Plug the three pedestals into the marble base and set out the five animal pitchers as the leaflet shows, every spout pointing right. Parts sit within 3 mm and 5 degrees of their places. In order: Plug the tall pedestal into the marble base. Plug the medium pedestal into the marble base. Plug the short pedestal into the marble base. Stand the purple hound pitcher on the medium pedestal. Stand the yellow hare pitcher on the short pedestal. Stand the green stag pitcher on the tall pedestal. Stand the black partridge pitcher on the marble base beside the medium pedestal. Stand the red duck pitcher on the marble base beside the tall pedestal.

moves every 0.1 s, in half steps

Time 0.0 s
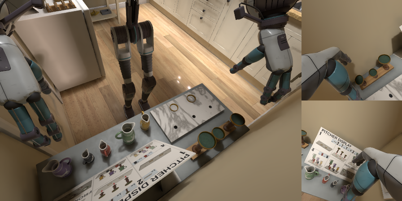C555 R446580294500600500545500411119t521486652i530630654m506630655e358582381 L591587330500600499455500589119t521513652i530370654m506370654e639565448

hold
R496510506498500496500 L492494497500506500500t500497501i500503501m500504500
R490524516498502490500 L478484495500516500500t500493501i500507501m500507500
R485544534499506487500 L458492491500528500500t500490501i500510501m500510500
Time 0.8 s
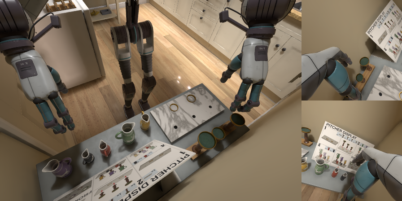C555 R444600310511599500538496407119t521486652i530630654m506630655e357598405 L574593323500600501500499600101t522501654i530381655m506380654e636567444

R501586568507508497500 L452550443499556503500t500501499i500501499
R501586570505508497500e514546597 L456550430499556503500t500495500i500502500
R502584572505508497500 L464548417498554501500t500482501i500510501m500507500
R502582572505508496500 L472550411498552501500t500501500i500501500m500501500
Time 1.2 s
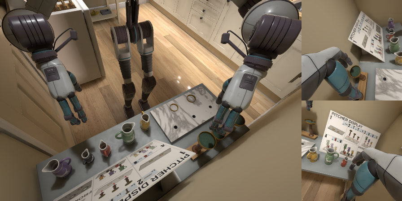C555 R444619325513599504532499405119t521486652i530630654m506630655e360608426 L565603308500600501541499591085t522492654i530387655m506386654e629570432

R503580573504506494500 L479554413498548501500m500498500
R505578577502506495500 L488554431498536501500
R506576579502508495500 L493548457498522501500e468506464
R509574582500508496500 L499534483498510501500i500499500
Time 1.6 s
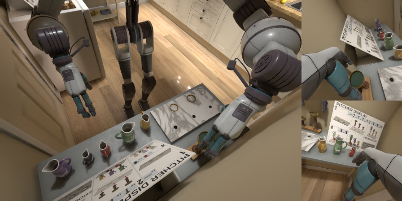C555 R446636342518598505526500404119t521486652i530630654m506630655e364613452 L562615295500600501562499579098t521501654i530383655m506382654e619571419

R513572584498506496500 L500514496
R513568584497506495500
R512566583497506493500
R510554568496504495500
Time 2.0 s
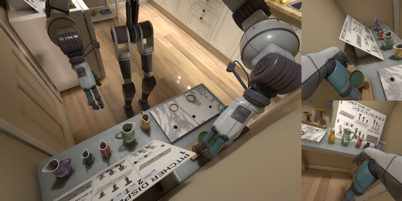C555 R449650360522598501522496403119t521486652i530630654m506630655e371612480 L562615295500600500562500579099t522501654i530382655m506382654e618572419

R508538551497504497500
R507522530
R503510512
hold
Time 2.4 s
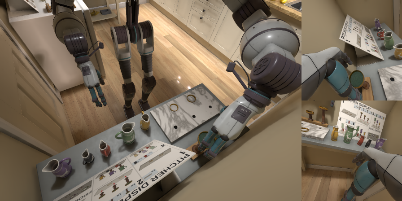C555 R450654365523597500520495402119t521486652i530630654m506630655e375610491 L562615295500600500562500579099t522501654i530382655m506382654e618572419

hold
L500502500t500501500
L497516499t500498500i500503500m500504500
L496532495t500494500i500507500m500507500
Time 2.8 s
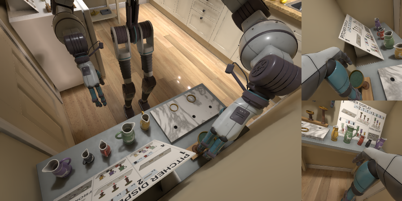C555 R450654365523597500521495402119t521486652i530630654m506630655e375610491 L562618294500600500562500579096t522500654i530384655m506384654e618572419

L496540495t500491500i500510500m500510500
L497534497499502498500t500490500i500510500m500510500
L498520501t500490500i500510500m500511500
L500508500500500500500t500490500i500510500m500511500
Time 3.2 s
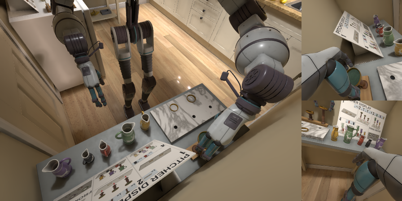C555 R450654365523597500521495402119t521486652i530630654m506630655e375610491 L561624294501600500562500578070t522488654i530398655m506398655e616575419

L500500500t500491500i500505500m500505500
Lt500492500i500505500m500505500
Lt500502500i500502500m500501500
Lt500499500i500504500m500502500
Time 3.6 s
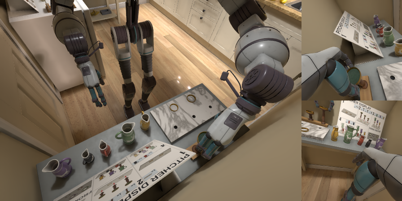C555 R450654365523597500521495402119t521486652i530630654m506630655e375610491 L561624294500600500562500578063t521485654i530402655m506403655e616575419

Lt500494499i500506499m500502499
Lt501492499
L500496500t501490499i500507499m500504499
L500476500
L502456504i500508500m500504500
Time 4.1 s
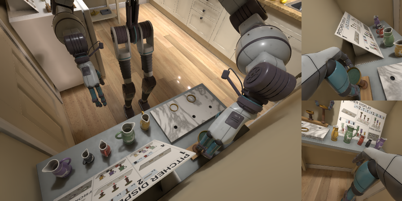C555 R450654365523597500521495402119t521486652i530630654m506630655e375610491 L561620294500600500562500578060t522484653i530403654m506404654e616574419

L505446531
L509452562
L515470585e554492565
L519488599
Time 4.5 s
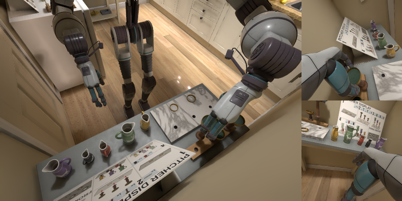C555 R450654365523597500521495402119t521486652i530630654m506630655e375610491 L564612308501600499562500578060t522484653i530403655m506405655e624572428

L524500604
L529500601
L534500597
L542500595
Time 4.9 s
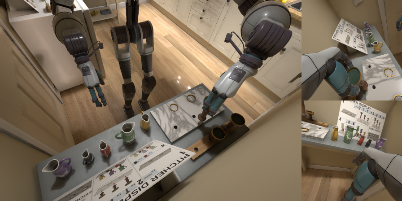C555 R450654365523597500521495402119t521486652i530630654m506630655e375610491 L570612329501600499562500578060t522484653i530403655m506405655e635572447

L555500589
L566500580
L573506568e532474584
L574514554e527476573
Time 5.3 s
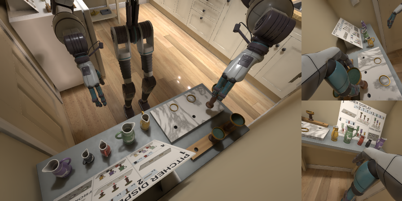C555 R450654365523597500521495402119t521486652i530630654m506630655e375610491 L585612346501600499562500578060t522484653i530403655m506405655e643568467

L553524537
L529532520503500501500
L511518506
hold
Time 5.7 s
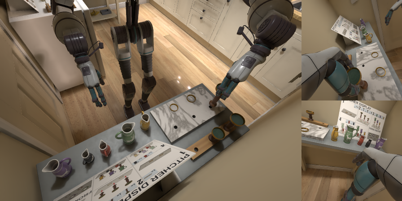C555 R450654365523597500521495402119t521486652i530630654m506630655e375610491 L590617350500600500562500578060t522484653i530403655m506405655e645567475

L500500500
hold
L500502500
L497508499
L497514497
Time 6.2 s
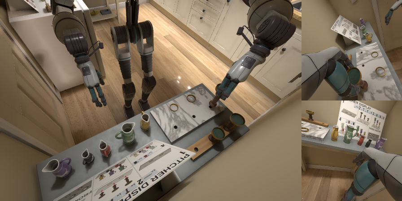C555 R450654365523597500521495402119t521486652i530630654m506630655e375610491 L590618350500600500562500578060t522484653i530403655m506405655e645568475

hold
L499502498
hold
hold
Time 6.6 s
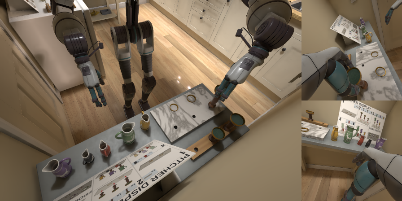C555 R450654365523597500521495402119t521486652i530630654m506630655e375610491 L590619349500600500562500578060t522484653i530403655m506405655e645568474

L500502500
L500504500
L500506500
L500506500
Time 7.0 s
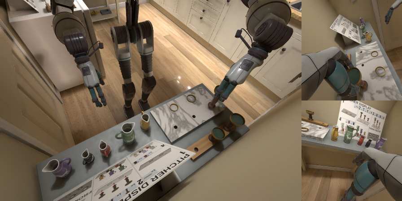C555 R450654365523597500521495402119t521486652i530630654m506630655e375610491 L590620349500600500562500578060t522484653i530403655m506405655e645569474

hold
hold
hold
L500508500
L500516500
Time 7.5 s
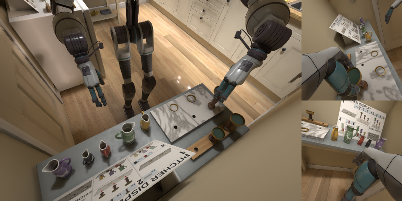C555 R450654365523597500521495402119t521486652i530630654m506630655e375610491 L590622349500600500562500578060t522484653i530403655m506405655e645569474

L500520500
L500514500
L498508501
hold
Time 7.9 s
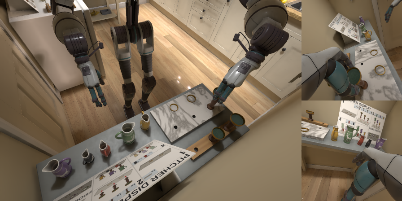C555 R450654365523597500521495402119t521486652i530630654m506630655e375610491 L590624349500600500562500578060t522484653i530403655m506405655e644570475

hold
hold
L499504498t501493499i499505499m500502499
Lt500498500i500502500m500501500
L500504500t500500501i500499500m500499500
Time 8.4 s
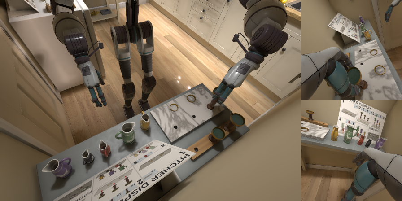C555 R450654365523597500521495402119t521486652i530630654m506630655e375610491 L590625349500600500562500578060t522485653i530403655m506405654e644571474

Lt500501500
Li500499500m500498500
Lt500501500i500499500m500498500
Lt500503500i500497500m500496500
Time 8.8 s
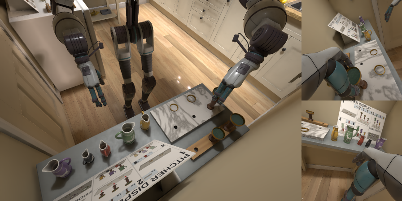C555 R450654365523597500521495402119t521486652i530630654m506630655e375610491 L590625349500600500562500578064t521487653i530402655m506403654e644571475

L500496500t500506500i500492500m500492500
L500476500t500508500i500490500m500489500
L502456495t500509500i500489500m500488500
L513452472t500508500i500491500m500490500
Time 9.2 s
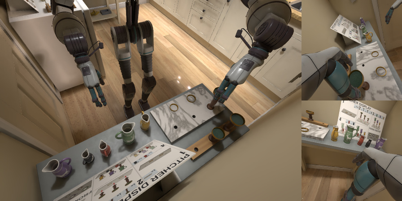C555 R450654365523597500521495402119t521486652i530630654m506630655e375610491 L590618348500600500562500578087t521496653i530389655m506390654e645569474

L528462445
L538480421t500501500
L545502411e482500429
L544520414e478504429
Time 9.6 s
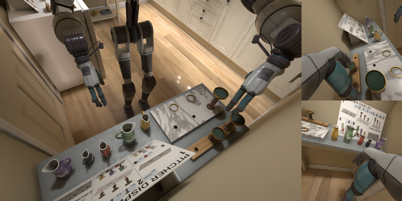C555 R450654365523597500521495402119t521486652i530630654m506630655e375610491 L599616331500600501562500578093t521499653i530386655m506386654e642568461

L541526422e475508437
L528534445497498499500e477512455
L516532468e485512478
L508522488
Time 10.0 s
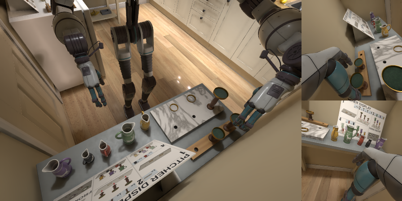C555 R450654365523597500521495402119t521486652i530630654m506630655e375610491 L604622321499600500562500579093t521499653i530386655m506386654e637570451

hold
hold
hold
L500520500502500499500t500499500m500502500
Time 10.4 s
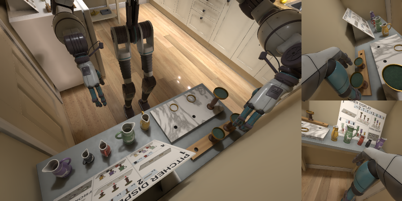C555 R450654365523597500521495402119t521486652i530630654m506630655e375610491 L604623320500600500562500579093t521499653i530386655m506386654e637571451

L499538498t500495500i500503500m500505500
L499542498t500492500i500507500m500508500
L500534500t500490500i500509500m500510500
L501520502t500489500i500510500m500511500
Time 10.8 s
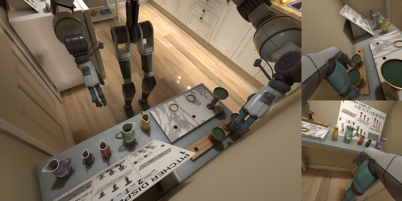C555 R450654365523597500521495402119t521486652i530630654m506630655e375610491 L604631320500600501562500579074t521490653i530394655m506396655e635574450

Lt500490500i500510500m500511500
Lt500491500i500510500m500510500
Lt500492500i500505500m500505500
Lt500498500i500505500m500503500
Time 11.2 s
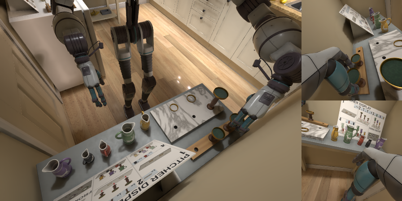C555 R450654365523597500521495402119t521486652i530630654m506630655e375610491 L604631320500600500562500579056t521481654i530403655m506406655e635574450

Lt500501500i500503500m500501500
Lt500497499i500505499m500502499
Lt501491499i500505499m500502499
L500496500m500502499
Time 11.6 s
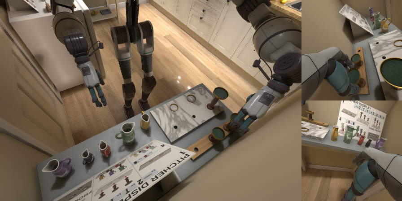C555 R450654365523597500521495402119t521486652i530630654m506630655e375610491 L604631320500600500562500579055t521481653i530405655m506407654e635575450

L500476500t501490499i499507499m500504500
L494456501
L469444510
L442448522t500490499i500507499
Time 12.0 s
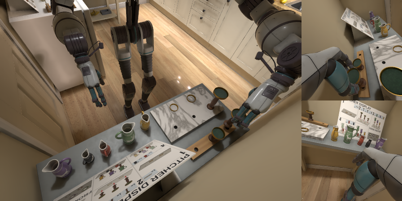C555 R450654365523597500521495402119t521486652i530630654m506630655e375610491 L600622322500600500562500579054t522481653i530406655m505408655e637572451

L421458530500502500500e512488512
L408472534
L404484536
L404490536
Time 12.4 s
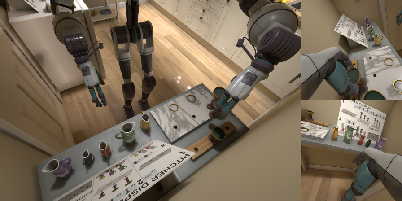C555 R450654365523597500521495402119t521486652i530630654m506630655e375610491 L580616329501600500562500578054t521481653i530406655m505408655e638571453

L412510534
L423532529
L451542518
L479538507
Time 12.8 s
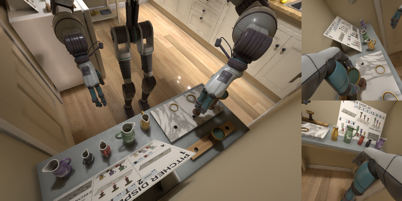C555 R450654365523597500521495402119t521486652i530630654m506630655e375610491 L566623335501600500562500578054t521481653i530406655m505408655e636576454

L495526503
hold
hold
hold
L501506502496500500500
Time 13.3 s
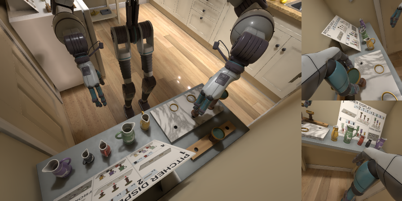C555 R450654365523597500521495402119t521486652i530630654m506630655e375610491 L566625335500600500562500578054t521481653i530406655m505408655e635578454

L503512501493500499500
hold
hold
L500498500499500498500
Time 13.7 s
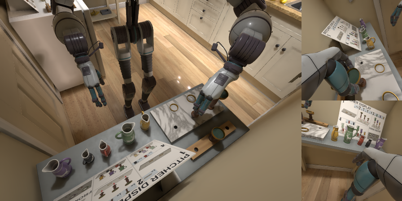C555 R450654365523597500521495402119t521486652i530630654m506630655e375610491 L566626335501600497562502578054t521481653i530406655m505408655e635578456

L500500500
hold
hold
L502502499
L502506499
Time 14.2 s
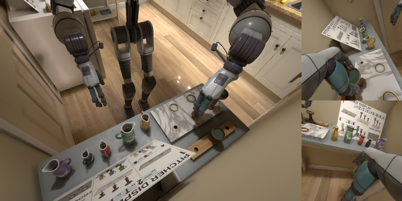C555 R450654365523597500521495402119t521486652i530630654m506630655e375610491 L567627335502600497562502578054t521481653i530406655m505408655e635578456

L500508500
L500506500
L500504500
hold
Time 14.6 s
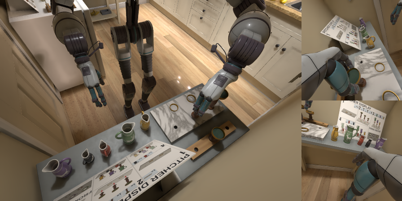C555 R450654365523597500521495402119t521486652i530630654m506630655e375610491 L567628335501600497562502578054t521481653i530406655m505408655e635579456

hold
hold
L499506498
L499512498
L500516500
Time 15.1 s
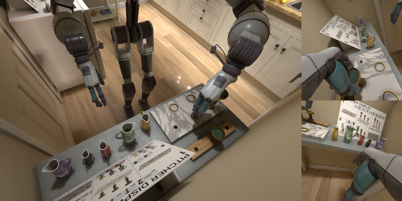C555 R450654365523597500521495402119t521486652i530630654m506630655e375610491 L567630334501600497562502578054t521481653i530406655m505408655e635580456

L500514500
L500510500
hold
hold
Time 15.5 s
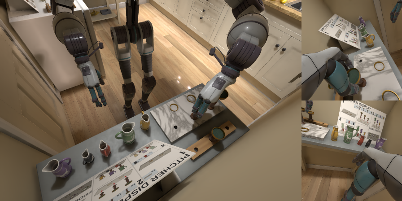C555 R450654365523597500521495402119t521486652i530630654m506630655e375610491 L567631334501600497562502578054t521481653i530406655m505408655e634580456

L500504500t500495500i500503500m500502500
Lt500501500i500501500m500501500
Li500499500m500499500
hold
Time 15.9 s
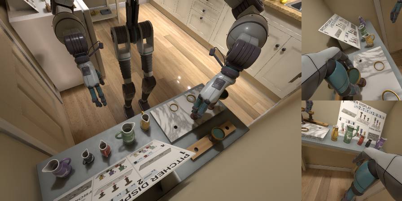C555 R450654365523597500521495402119t521486652i530630654m506630655e375610491 L567632334501600497562502578057t521483653i530404655m505407655e634581456

Lt500501500i500499500m500498500
Li500499500m500498500
Lt500505500i500495500m500495500
L500496500t500507500i500492500m500490500
L500478500t500509500i500490500m500488500e507484497
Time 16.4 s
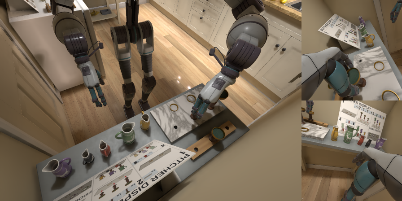C555 R450654365523597500521495402119t521486652i530630654m506630655e375610491 L567632334501600497562502578067t521487653i530399655m505401655e634581456

L502458495t500510500i500490500m500488500
L516450473t500506500i500493500
L531460448503500501500
L544480424503500503500
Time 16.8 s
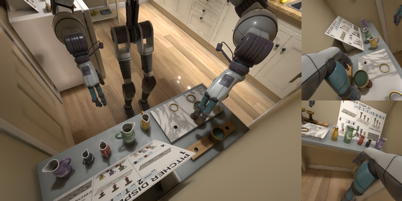C555 R450654365523597500521495402119t521486652i530630654m506630655e375610491 L570622329501600497562502578086t521496653i530389655m505389655e635576451

L553502414
L551520415503498501500
L546526424502498499500
L533530447502500499500
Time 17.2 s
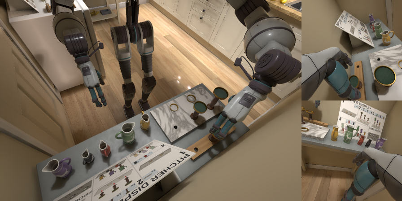C555 R450654365523597500521495402119t521486652i530630654m506630655e375610491 L581625311500600500562500579086t521496653i530389655m505389655e629575438

L518532472
L508522490
hold
hold
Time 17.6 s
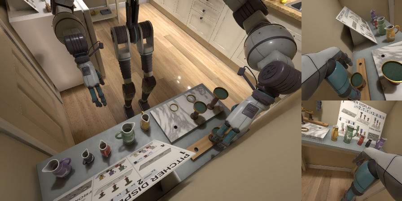C555 R450654365523597500521495402119t521486652i530630654m506630655e375610491 L583630307500600501562500578087t521496653i530389655m505389655e626577435

hold
L497520499t501498500i500501500m501502500
L499538498t501495500i500504500m501505500e496510502
L500544500t500492500i500508500m500508500e495512504
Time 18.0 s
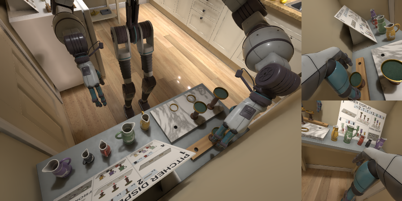C555 R450654365523597500521495402119t521486652i530630654m506630655e375610491 L583634307500600500562500578083t521494653i530391655m506391655e626578435

L503534501t500490500i500510500m500510500
L500518500497500499500t500489500i500510500m500511500
Lt500490500i500510500m500511500
Lt500491500i500511500m500506500
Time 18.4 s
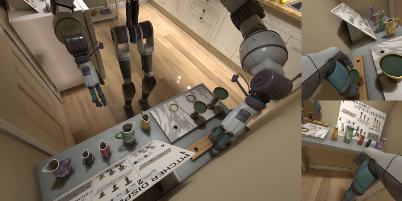C555 R450654365523597500521495402119t521486652i530630654m506630655e375610491 L583639307500600499562500578057t522481653i530403655m506405655e625580436

L500500500t500492500i500505500m500506500
L500502500t500502500i500501500m500501500
Lt500499499i499503499m500501499
Lt501495499i499505499m500502499
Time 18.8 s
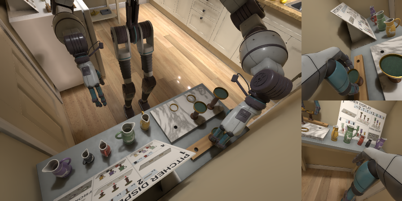C555 R450654365523597500521495402119t521486652i530630654m506630655e375610491 L583639307500600499562500578051t521480653i530408655m506409655e625580436

Lt501491499i500506499m500503499
L500496500i500505499
L500476500t501490499i500507499m500504499
L494454501
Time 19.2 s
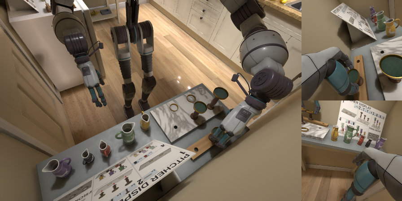C555 R450654365523597500521495402119t521486652i530630654m506630655e375610491 L583637307500600499562500579048t522478653i530409654m506410654e626579436

L467442509
L436446519i500507499
L412460525
L400474526
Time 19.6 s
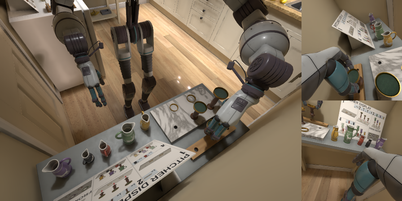C555 R450654365523597500521495402119t521486652i530630654m506630655e375610491 L571626310501600499562500579048t522478653i530409654m506411654e627577436

L396484528503500501500e490504489
L398490527
L406508526
L417532525
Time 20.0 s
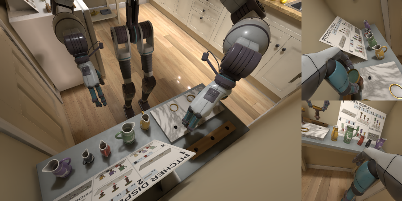C555 R450654365523597500521495402119t521486652i530630654m506630655e375610491 L549625317501600500562500579048t522478653i530409654m506411654e623579433

L446542516
L476540509
L495526503
hold
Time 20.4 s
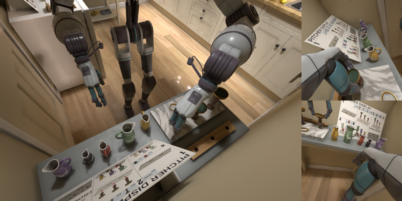C555 R450654365523597500521495402119t521486652i530630654m506630655e375610491 L541632319500600500562499579048t522478653i530409654m506411654e620584433

hold
hold
L502508504497500503500
L504512505494500505500
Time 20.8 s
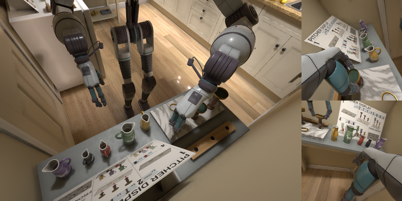C555 R450654365523597500521495402119t521486652i530630654m506630655e375610491 L542634319499600499562502579048t522478653i530409654m506411654e620585434

L504510505
hold
hold
hold
